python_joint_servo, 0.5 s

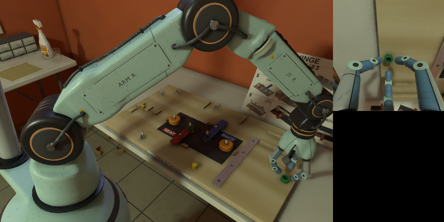R joints 42 46 81 7 47 -105, 421 -398 66, 0 0 -100, 53 85 0, 35, tips 0 -25 146, 22 13 146, -22 12 146. Torso joints 279. Base. Camera -188 -453 650, 62 54 -57, 64 -77 -4
arm.servo_j([0.732, 0.809, 1.410, 0.122, 0.828, -1.825])
arm.gripper.move(0.035)
arm.move_thumb(0.000, -0.025, 0.146)
arm.move_index(0.022, 0.013, 0.146)
arm.move_middle(-0.022, 0.012, 0.146)
torso.move(0.279)
base.move(0.000, 0.000, 0.000)

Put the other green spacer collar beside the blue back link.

arm.servo_j([0.728, 0.819, 1.414, 0.121, 0.809, -1.822])
arm.gripper.move(0.034)
arm.move_middle(-0.021, 0.012, 0.146)
